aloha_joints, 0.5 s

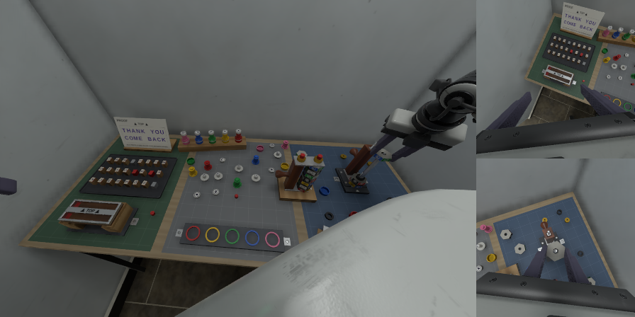R joints 108 120 -97 123 -112 92 60, 262 -606 993, 18 -32 -93, -86 -51 1, 43. L joints 145 71 -119 121 -80 87 47, 428 320 1138, 37 0 -93, 0 -100 0, 128. Torso joints 392. Base. Head -25 48. Camera 141 -33 1360, 61 -28 -74, -42 -91 0
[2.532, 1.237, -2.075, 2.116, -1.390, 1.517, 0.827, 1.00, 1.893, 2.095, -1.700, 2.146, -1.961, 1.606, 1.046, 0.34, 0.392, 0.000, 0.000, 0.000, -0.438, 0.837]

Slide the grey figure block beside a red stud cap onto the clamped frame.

[2.532, 1.237, -2.075, 2.115, -1.390, 1.517, 0.826, 1.00, 1.881, 2.130, -1.932, 2.132, -2.094, 1.393, 1.094, 0.26, 0.392, 0.000, 0.000, 0.000, -0.437, 0.837]
